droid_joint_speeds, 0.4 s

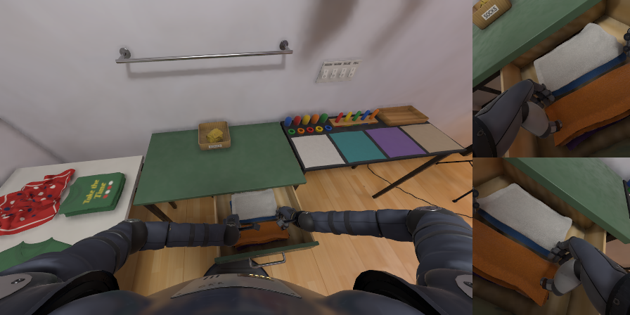R joints 41 48 -108 91 3 -30 97, 357 -224 738, -22 11 -97, 97 15 -21, 42, tips 15 17 124, 21 75 125, 4 74 125, -13 75 122, -29 75 110. L joints 29 17 -97 85 1 -65 109, 324 -10 738, -18 -18 -97, -97 -15 21, 42, tips 15 -17 124, 21 -76 125, 4 -73 125, -13 -72 121, -28 -76 110. Torso joints 862. Base. Head 0 52. Camera 125 0 1567, 62 0 -79, 0 -100 0

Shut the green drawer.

[0.01, 0.01, 0.00, 0.01, 0.01, 0.00, -0.01, 0.55, 0.000, 0.000, 0.000, 0.000, 0.000, 0.000, 0.000, 0.000, 0.000, 0.000, 0.000, 0.000, 0.000, 0.000, 0.000, 0.00, 0.01, 0.00, 0.02, 0.01, -0.01, -0.01, 0.56, 0.000, -0.003, 0.000, 0.000, 0.000, 0.000, 0.000, 0.000, 0.000, 0.000, -0.002, 0.001, 0.000, 0.000, 0.000, 0.000, 0.000, 0.000, 0.000, 0.00, 0.00]
